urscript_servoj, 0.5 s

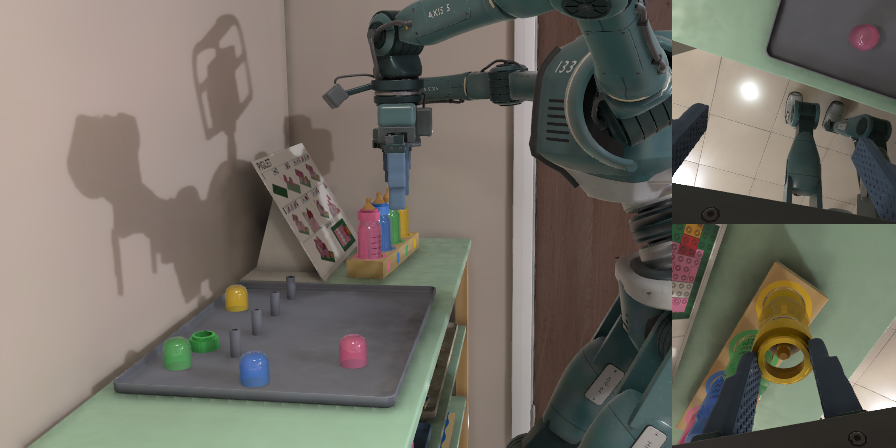R joints 95 72 -101 45 -85 87 -152, 419 -676 188, 1 0 -100, -83 -56 0, 37. L joints -30 124 38 121 117 -78 48, 367 273 293, 0 0 -100, 0 -100 0, 110. Torso joints 388. Base. Camera 309 1414 468, 12 -97 -19, -99 -12 -3
servoj([1.6649, 1.2636, -1.7624, 0.7826, -1.4765, 1.5138, -2.6555]) # right
rq_move(168) # right
servoj([-0.5171, 2.1619, 0.6609, 2.1160, 2.0384, -1.3630, 0.8328]) # left
rq_move(0) # left
set_torso([0.388])
set_base([0.000, 0.000, 0.0000])

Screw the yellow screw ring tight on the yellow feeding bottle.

servoj([1.5972, 1.2551, -1.7634, 0.7691, -1.4407, 1.4530, -2.6639]) # right
rq_move(186) # right
